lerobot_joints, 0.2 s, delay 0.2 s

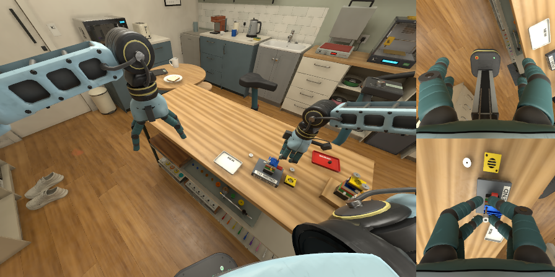R joints 18 116 -39 120 -78 59 63, 347 -454 143, 7 -1 -100, -67 74 -5, 6, tips 19 -11 131, 19 11 131, -19 12 131, -19 -12 131. L joints 110 14 -90 82 -71 97 -20, 457 -2 312, 0 0 -100, 0 -100 0, 112, tips 19 66 131, 19 -66 131, -19 -66 131, -19 66 131. Torso joints 705. Base. Camera 129 -31 607, 66 -25 -71, -35 -94 0
{"right_j1.pos": 18.4, "right_j2.pos": 115.9, "right_j3.pos": -38.8, "right_j4.pos": 120.5, "right_j5.pos": -78.3, "right_j6.pos": 59.1, "right_j7.pos": 62.8, "right_grip.pos": 5, "right_thumb_x.pos": 18.7, "right_thumb_y.pos": -11.1, "right_thumb_z.pos": 130.9, "right_index_x.pos": 18.6, "right_index_y.pos": 11.1, "right_index_z.pos": 131.0, "right_middle_x.pos": -18.6, "right_middle_y.pos": 12.0, "right_middle_z.pos": 131.3, "right_ring_x.pos": -18.6, "right_ring_y.pos": -12.1, "right_ring_z.pos": 131.0, "left_j1.pos": 109.9, "left_j2.pos": 13.6, "left_j3.pos": -89.8, "left_j4.pos": 82.3, "left_j5.pos": -71.4, "left_j6.pos": 97.3, "left_j7.pos": -20.1, "left_grip.pos": 100, "left_thumb_x.pos": 18.6, "left_thumb_y.pos": 66.1, "left_thumb_z.pos": 131.0, "left_index_x.pos": 18.6, "left_index_y.pos": -66.1, "left_index_z.pos": 131.0, "left_middle_x.pos": -18.6, "left_middle_y.pos": -66.1, "left_middle_z.pos": 131.0, "left_ring_x.pos": -18.6, "left_ring_y.pos": 66.1, "left_ring_z.pos": 131.0, "t1.pos": 704.8, "forward.pos": 0.0, "left.pos": 0.0, "turn_left.pos": 0.0}

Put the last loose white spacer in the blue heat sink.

{"right_j1.pos": 14.6, "right_j2.pos": 111.2, "right_j3.pos": -36.4, "right_j4.pos": 117.5, "right_j5.pos": -80.5, "right_j6.pos": 61.9, "right_j7.pos": 63.5, "right_grip.pos": 6, "right_thumb_x.pos": 18.7, "right_thumb_y.pos": -11.1, "right_thumb_z.pos": 130.8, "right_index_x.pos": 18.6, "right_index_y.pos": 11.4, "right_index_z.pos": 131.1, "right_middle_x.pos": -18.6, "right_middle_y.pos": 8.7, "right_middle_z.pos": 129.8, "right_ring_x.pos": -18.6, "right_ring_y.pos": -7.2, "right_ring_z.pos": 130.1, "left_j1.pos": 109.9, "left_j2.pos": 13.5, "left_j3.pos": -89.8, "left_j4.pos": 82.2, "left_j5.pos": -71.4, "left_j6.pos": 97.3, "left_j7.pos": -20.1, "left_grip.pos": 100, "left_thumb_x.pos": 18.6, "left_thumb_y.pos": 66.1, "left_thumb_z.pos": 131.0, "left_index_x.pos": 18.6, "left_index_y.pos": -66.1, "left_index_z.pos": 131.0, "left_middle_x.pos": -18.6, "left_middle_y.pos": -66.1, "left_middle_z.pos": 131.0, "left_ring_x.pos": -18.6, "left_ring_y.pos": 66.1, "left_ring_z.pos": 131.0, "t1.pos": 704.8, "forward.pos": 0.0, "left.pos": -0.1, "turn_left.pos": 0.0}
